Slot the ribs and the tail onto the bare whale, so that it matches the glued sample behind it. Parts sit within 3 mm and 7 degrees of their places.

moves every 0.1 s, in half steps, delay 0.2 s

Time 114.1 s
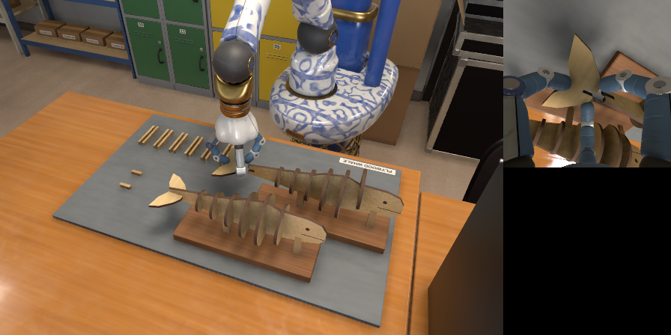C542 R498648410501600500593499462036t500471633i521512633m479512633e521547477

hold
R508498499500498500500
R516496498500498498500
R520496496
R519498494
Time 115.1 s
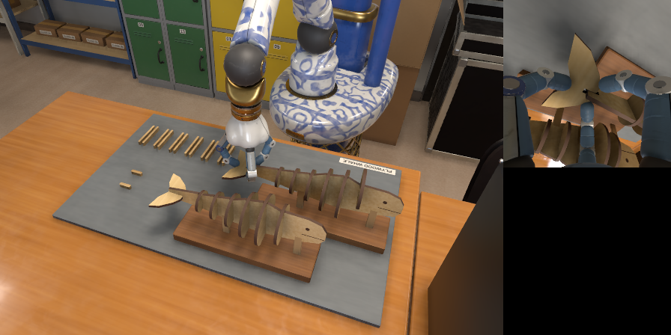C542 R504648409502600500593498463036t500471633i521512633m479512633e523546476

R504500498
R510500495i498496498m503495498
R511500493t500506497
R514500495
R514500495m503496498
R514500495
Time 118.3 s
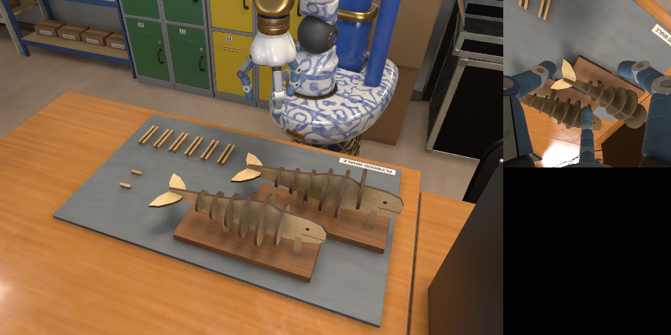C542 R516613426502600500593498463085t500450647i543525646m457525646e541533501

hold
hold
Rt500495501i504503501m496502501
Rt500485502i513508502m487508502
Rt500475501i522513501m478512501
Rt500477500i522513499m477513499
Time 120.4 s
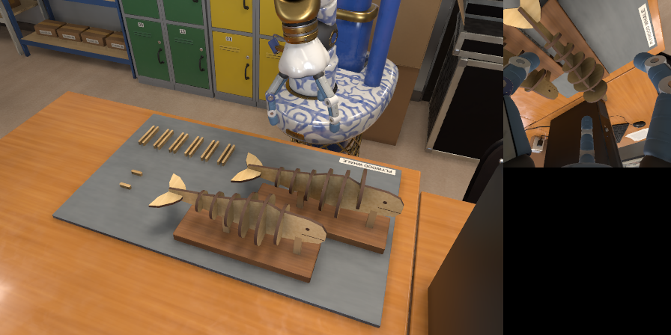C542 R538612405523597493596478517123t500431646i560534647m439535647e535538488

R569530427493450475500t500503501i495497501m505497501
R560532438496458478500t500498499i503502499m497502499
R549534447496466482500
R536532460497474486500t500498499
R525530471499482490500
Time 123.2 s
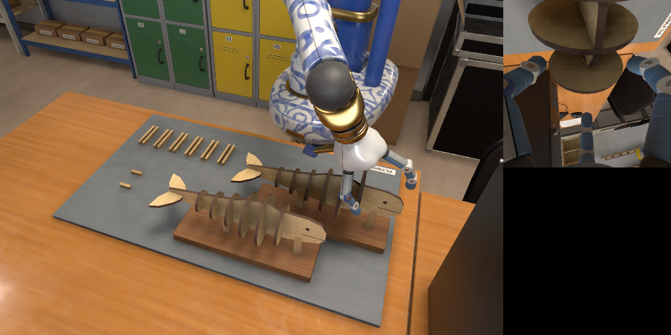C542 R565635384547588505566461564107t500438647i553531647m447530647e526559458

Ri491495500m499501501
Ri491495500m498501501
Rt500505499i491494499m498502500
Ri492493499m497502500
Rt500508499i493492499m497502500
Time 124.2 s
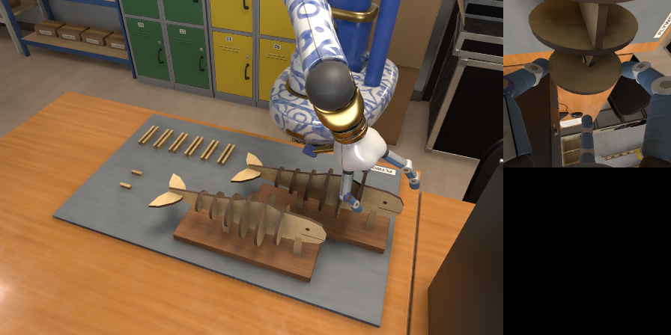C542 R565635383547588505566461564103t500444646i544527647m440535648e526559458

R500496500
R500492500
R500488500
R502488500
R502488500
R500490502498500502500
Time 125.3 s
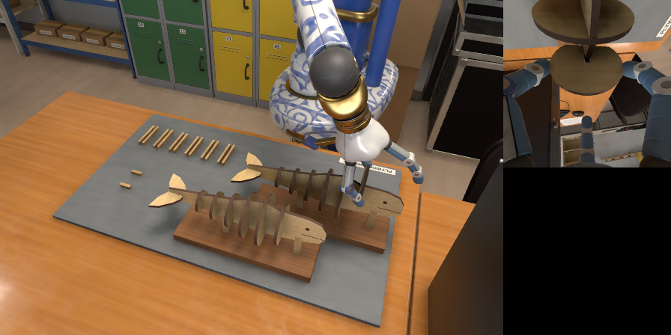C542 R565632384544590496568469567104t500445646i545528647m438535648e527552465

R500498504
hold
hold
R498500500496502498500
R498500500494502497500
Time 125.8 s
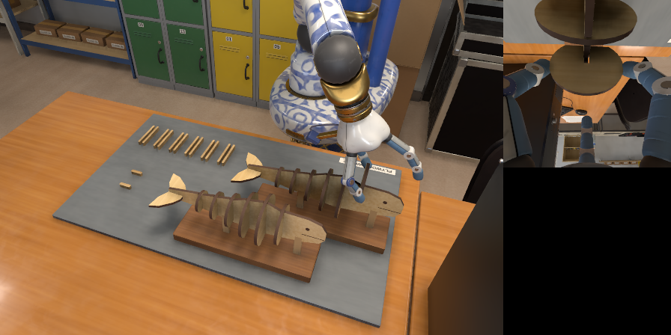C542 R565631385541590488570477568103t500445646i544528647m438535648e528549469

R498500500
R498506498
R500512498
R500516500
R500518502
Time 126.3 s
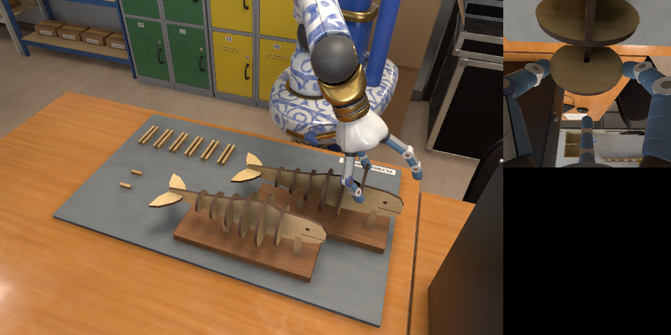C542 R565632385542589486570478568103t500445646i544528647m438535648e527549470

R500520500
hold
hold
hold
R500512500500502504500
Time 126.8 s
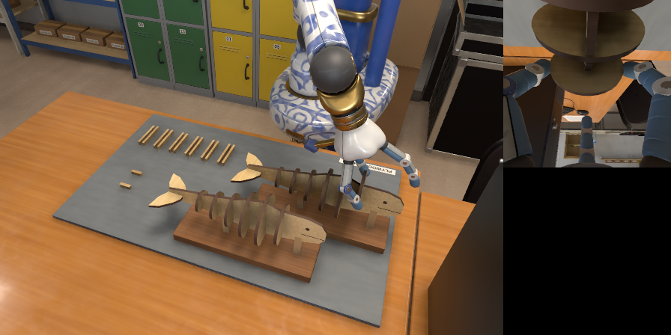C542 R565636385542589486570478568103t500445646i544529647m438535648e527550469

R502522500501502508500
R502526500
R500522500
R500518500
R500514500
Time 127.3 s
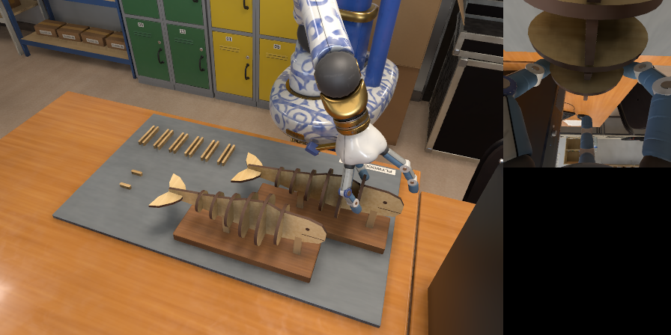C542 R565640385539591486571480567103t500445646i544529647m438535648e527551467

hold
hold
hold
Rt500499500i496495500m499501500
Rt500501500i500500501m500499500
Rt500499500i501500500m499500500
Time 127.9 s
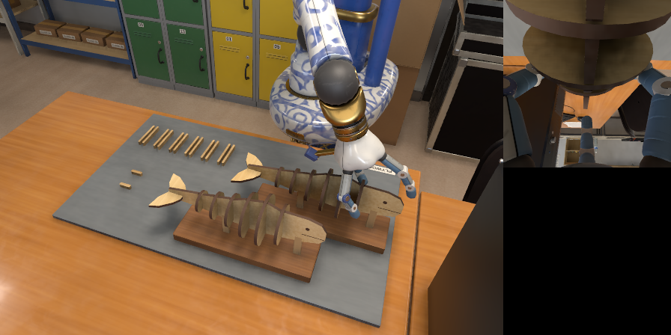C542 R565643385539591486571480567103t500445646i544529647m438535648e527551466

Rt500499500i502501500m499501500
Rt500498500i502501500m498502500
Rt500498500i503501500m497502500
Rt500491501i510504500m495503500
Rt500490500i512504499m496503499
Rt500492500m498501499
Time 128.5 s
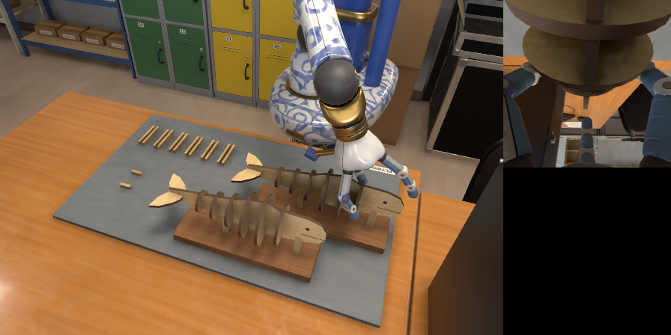C542 R565643385539591486571480567114t500440647i549532647m434538648e527551466

Rm501500499
Rm502499499
Rt500499500m503499499
Ri501500500m503498500
Rm503498500
Rm503498500
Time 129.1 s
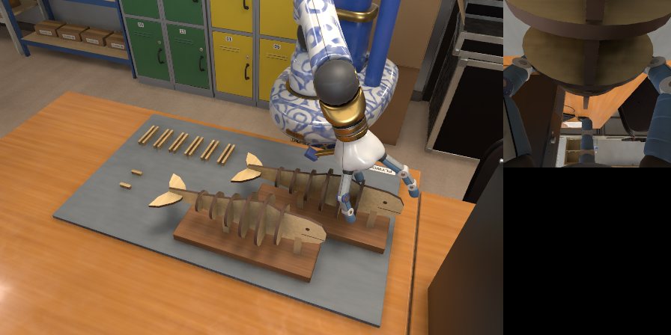C542 R565643385539591486571480567125t500431647i559535646m436537647e527551466

R500496500m504498500
R500488500m503498500
R500474500m502499500
R500458500
R498444504
R497432514
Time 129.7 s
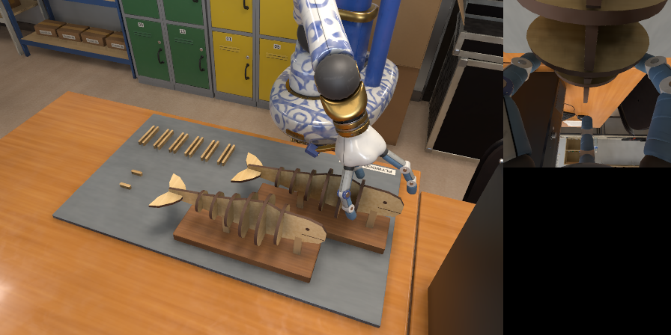C542 R565638385539591486571480567122t500431647i559534646m440534647e528550468

R497428530
R495430551
R493440571
R491448587502498500500
R491460589
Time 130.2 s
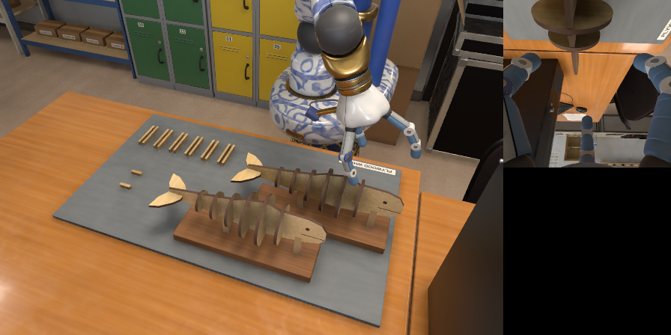C542 R564620395539591485572481567122t500431647i559534646m440534647e532541482

R492472581
R493478567
R493480553
R496484537
R498486520
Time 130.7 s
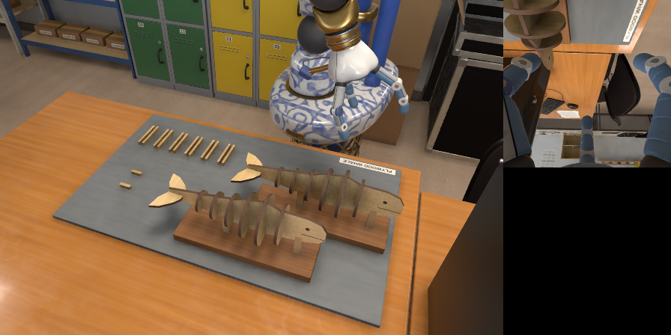C542 R561612414539591485571480567122t500431647i559534646m440535647e543533501

R499490508
hold
hold
hold
hold
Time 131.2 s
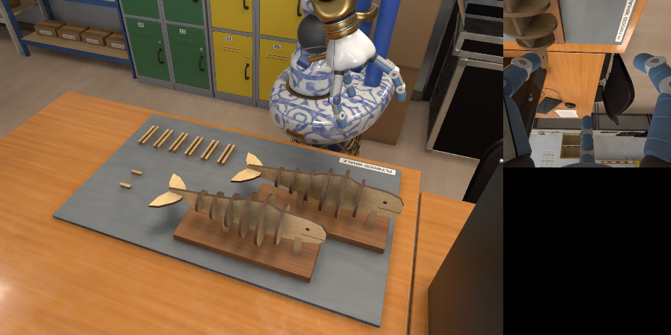C542 R561610417539591486571480567122t500431647i559534646m440535647e546533504

hold
hold
hold
hold
hold
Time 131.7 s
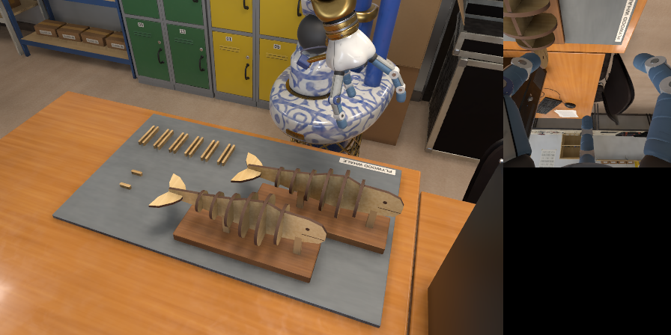C542 R561610417539591486571480567122t500431647i559534646m440535647e545533504

hold
hold
hold
hold
hold
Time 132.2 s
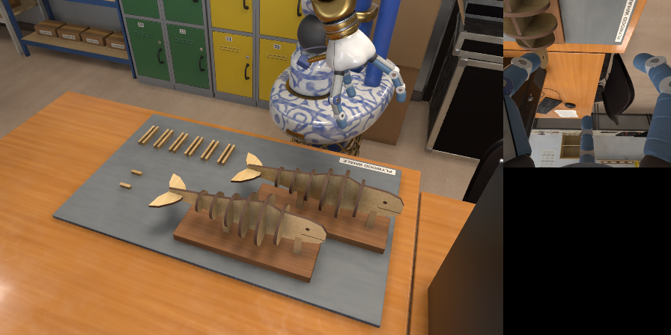C542 R561610417539591486571480567122t500431647i559534646m440535647e545533504

done
